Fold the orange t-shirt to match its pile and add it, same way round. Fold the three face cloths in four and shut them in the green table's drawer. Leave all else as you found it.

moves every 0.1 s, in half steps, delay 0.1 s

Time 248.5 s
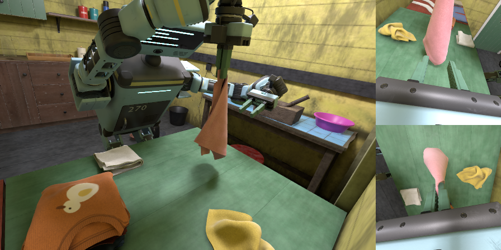C524 R526518376507600503573497432003e454499384 L563554412431542440434499575040e585556516

R487502478512484486500 L496504494
R488500480512482486500 L496502494499500502500
R490500484506480487500 L496502496499500502500
R492500485498480490500 L496502496499500502500
R494498486493480492500 L496502496499500502500
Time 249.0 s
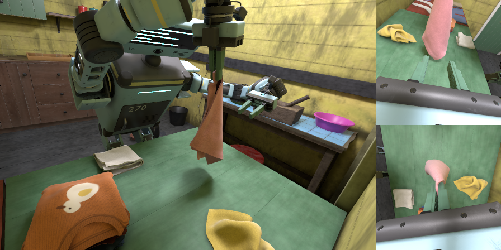C524 R522519371518597514583493444003e446503374 L562555410431540440434500575040e585557515

R493498487490480493500e482496491 L496502494499500502500
R491498487490478493500e479496492 L496504496497500501500
R493498487490478493500 L496504496497500501500
R493498487488478492500 L496502496499500502500
R495496488488478492500 L496500494499500502500
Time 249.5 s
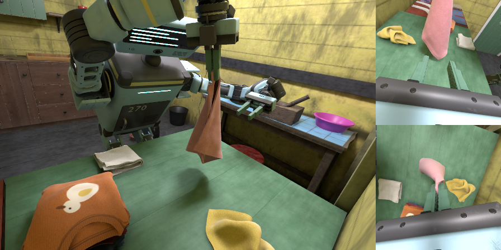C524 R520518367522597510591483463003e441503371 L561555409430538439434500575040e585559514

R495496488488480492500 L496502494499500502500
R495494488490480493500 L496504496499500502500
R494494490489478495500 L496504496499500502500
R496496491487478494500 L496502496497500501500
R496496491488478492500 L496502494497500501500
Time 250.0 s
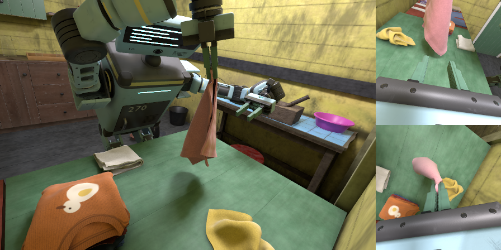C524 R519517364527596505595474484003e438504369 L559556408430537439434500576040e584560513

R498494490490478493500 L496502494499500502500
R498494490490480493500 L496502494499500502500
R499496493488480492500e483498494 L496502496499500502500
R498496495488478492500 L496502496499500502500
R498494495487478494500 L496502496499500502500
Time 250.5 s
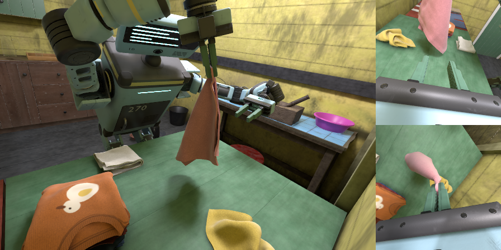C524 R518516362533594501594467507003e434504366 L558557406429535439434500576040e584561512

R501494494487480494500 L497502496497500501500
R503496495485484495500 L496502496497500501500
R502496496481486497500 L496502496499500502500
R500494496479488498500 L496502494499500502500
R502494496477490497500 L496502494499500502500
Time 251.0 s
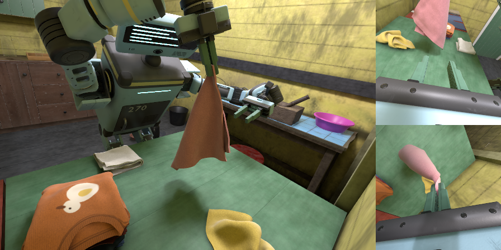C524 R518514360538592492589466530003e431504365 L557557405429533438435500576040e584562511

R502494496477490497500 L496502496499500502500
R502494496477490497500 L496504496499500502500
R501496494477490497500 L496504496497500501500
R501496494479490498500 L496502496497500501500
R502494496479490498500e496504496 L496502494498500504500
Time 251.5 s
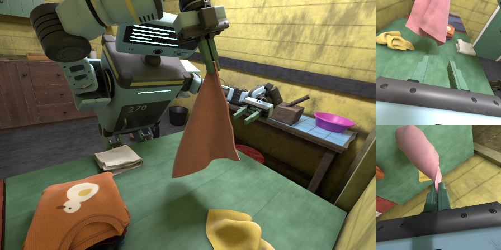C524 R518513359542588476585472545003e428503365 L556558403428531438435500576040e584563510

R502494496477490497500 L496502494
R502494496477490497500 L496502496499500502500
R502494496477490497500e496508494 L496502496
R502494496477490497500e501516489 L496502496497500501500
R502496496477490497500 L496504494
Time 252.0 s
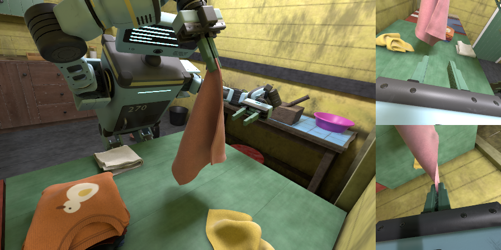C524 R519511358546581464580480557003e427504364 L555559402428529438435500576040e584564509

R502492496477490497500 L496504496499500502500
R502492496479490498500 L496502496499500502500
R502494496479490498500e495510493 L496502496499500502500
R502496496479490498500e501518489 L496502494499500502500
R501496498480492499500 L497502496499500502500
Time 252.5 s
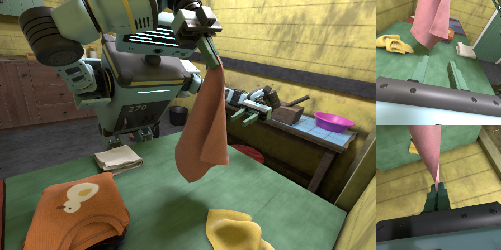C524 R519509357552571452574492567003e426506362 L554559401427527437435500576040e583565509

R501494498485494499500 L499500497
R500496500491496500500 L498500499
R500498500496498498500
hold
hold
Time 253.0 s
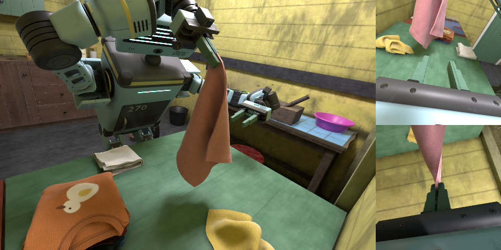C524 R520508357555564447570500572003e425507361 L553560400427526437435500576040e583566508

hold
hold
hold
hold
hold
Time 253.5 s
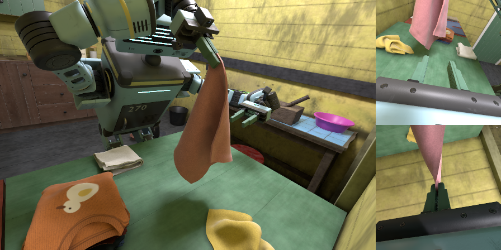C524 R520508357555564447570499572003e425508361 L553560400427526437435500576040e583566508

hold
hold
hold
hold
hold
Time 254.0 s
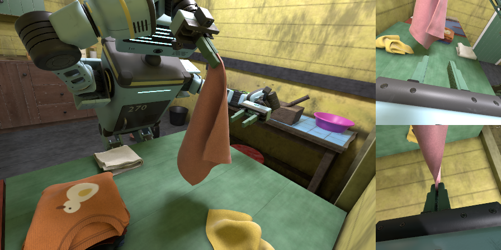C524 R520508357555564447570499571003e425508361 L553560400427526437435500576040e583566508

hold
hold
hold
hold
hold
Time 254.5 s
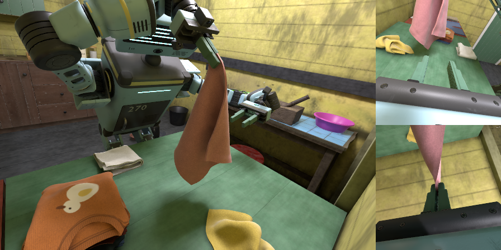C524 R520508357555564447570499571003e425508361 L553560400427526437435500576040e583566508

hold
hold
hold
hold
hold
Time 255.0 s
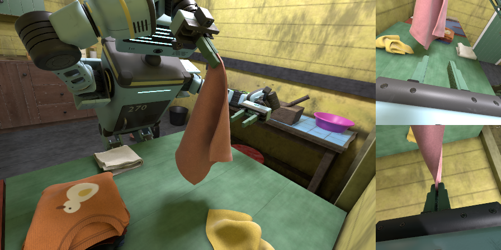C524 R520508357555564447570499571003e425508361 L553560400427526437435500576040e583566508

hold
hold
hold
hold
hold
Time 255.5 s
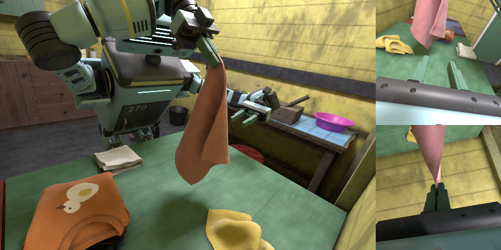C524 R520508357555564447570499571003e425508361 L553560400427526437435500576040e583566508

hold
hold
hold
hold
hold
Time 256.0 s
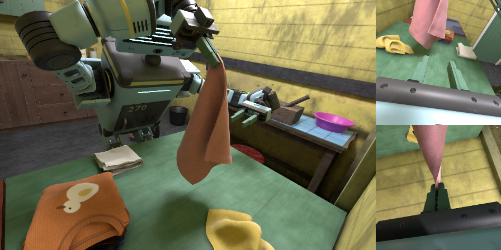C524 R520508357555564447570499571003e425508361 L553560400427526437435500576040e583566508

hold
hold
hold
hold
hold
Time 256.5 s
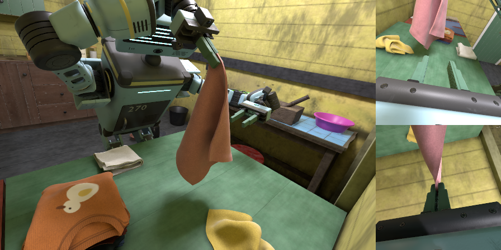C524 R520508357555564447570499571003e425508361 L553560400427526437435500576040e583566508

hold
hold
hold
hold
hold
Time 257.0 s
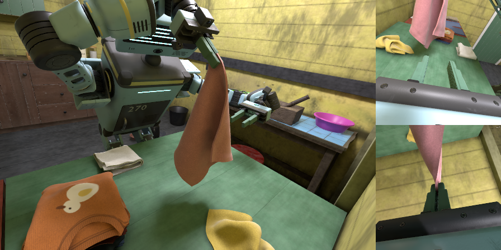C524 R520508357555564447570499571003e425508361 L553560400427526437435500576040e583566508

hold
hold
hold
hold
hold
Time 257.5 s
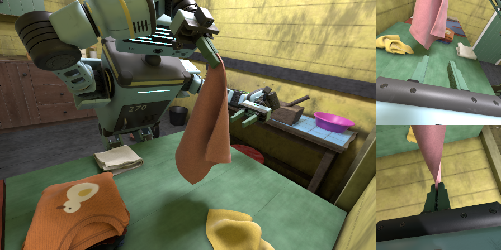C524 R520508357555564447570499571003e425508361 L553560400427526437435500576040e583566508

hold
hold
hold
hold
hold
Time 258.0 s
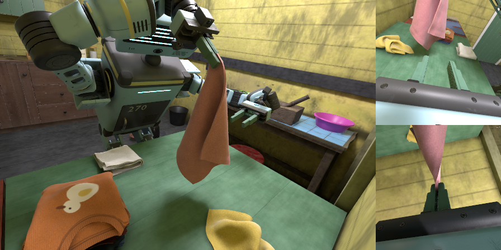C524 R520508357555564447570499571003e425508361 L553560400427526437435500576040e583566508

hold
hold
hold
hold
hold
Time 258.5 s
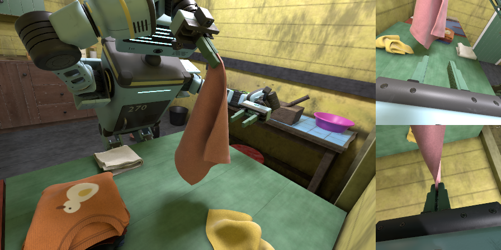C524 R520508357555564447570499571003e425508361 L553560400427526437435500576040e583566508

hold
hold
hold
hold
hold
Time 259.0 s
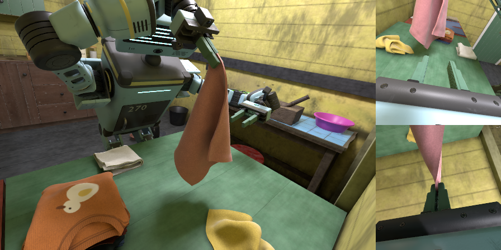C524 R520508357555564447570499571003e425508361 L553560400427526437435500576040e583566508

hold
hold
hold
hold
hold
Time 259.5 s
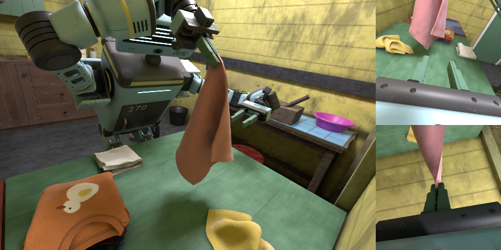C524 R520508357555564447570499571003e425508361 L553560400427526437435500576040e583566508

hold
hold
hold
hold
hold
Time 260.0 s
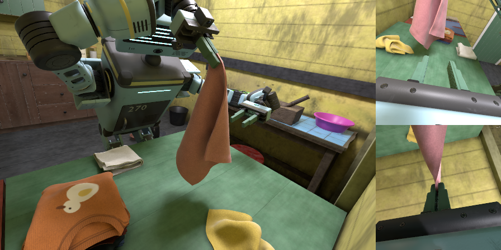C524 R520508357555564447570499571003e425508361 L553560400427526437435500576040e583566508

hold
hold
hold
hold
hold
hold
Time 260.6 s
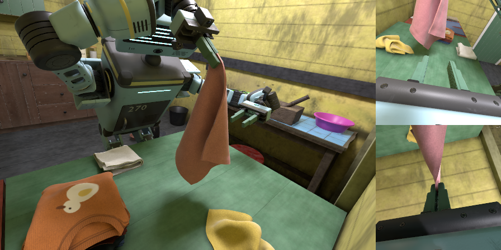C524 R520508357555564447570499571003e425508361 L553560400427526437435500576040e583566508

hold
hold
hold
hold
hold
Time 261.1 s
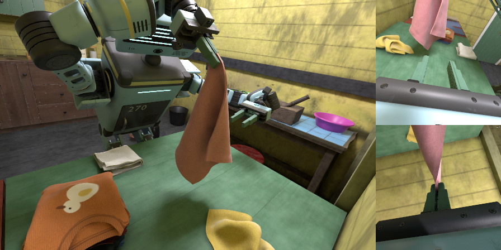C524 R520508357555564447570499571003e425508361 L553560400427526437435500576040e583566508

hold
hold
hold
hold
hold
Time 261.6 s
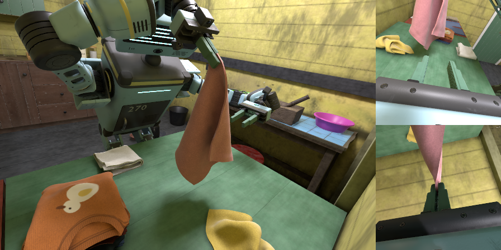C524 R520508357555564447570499571003e425508361 L553560400427526437435500576040e583566508

hold
hold
hold
hold
hold
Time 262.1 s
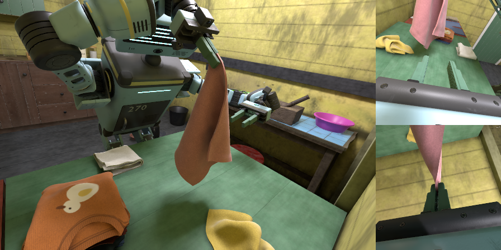C524 R520508357555564447570499571003e425508361 L553560400427526437435500576040e583566508

hold
hold
R500500500499498502500
R502500501499496502500 L497500496
R502500501500494500500 L494500495498502499500
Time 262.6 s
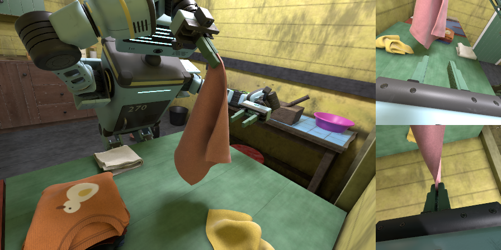C524 R520508357555564447570500572003e425508361 L553560400427526437435500576040e583566508

R504500502500490500500 L490498493
R503500504500486500500 L489498490499502497500e502492492
R504500504500482500500 L487498489
R506500505500480500500 L486496488499504497500
R506500505501480498500 L484496487499504497500
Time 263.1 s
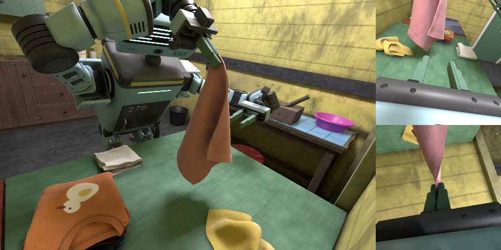C524 R521509357560565453561500579003e423510360 L551559398426527438436502577040e583565506

R506500505501480498500 L485496486499504497500
R506500505500480500500 L485498486
R506500505500480500500 L484498487502502496500
R506500505500480500500 L484496487500504496500
R504500504500480500500 L482496487
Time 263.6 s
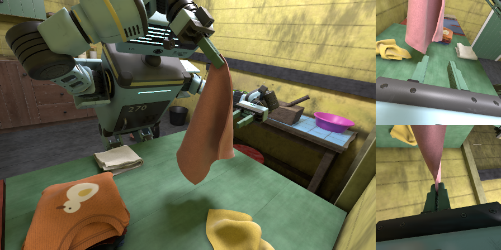C524 R523509359569565467544500590003e422514357 L546558394425529441439503579040e582564499

R504500504498480499500 L485498486499504497500
R506500505500480500500 L487496487
R506500505500480500500 L484496487499504497500
R506500505501480498500 L484498487500504496500
R505500503501480498500 L484498487
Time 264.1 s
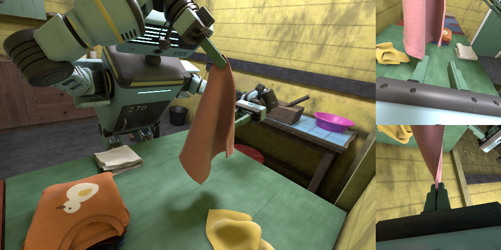C524 R524509360573565479528500596003e422517356 L542557390424530443442506581040e582564495

R504500504500480500500 L485496486499502497500e497490483
R505498507500480500500 L485496486499504497500e497488483
R506500505500480500500 L484496487499504497500
R507500504500482500500 L486500488
R504500504500484500500 L487498489499502497500
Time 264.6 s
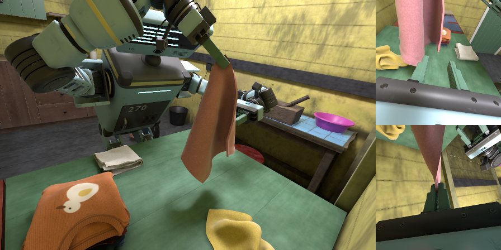C524 R526509362576564495507500600003e423520355 L537557386423532445445508583040e581561490

R504500504500486500500e500500500 L490498493
R504500502500490500500 L494498495501502498500
hold
hold
L500500500
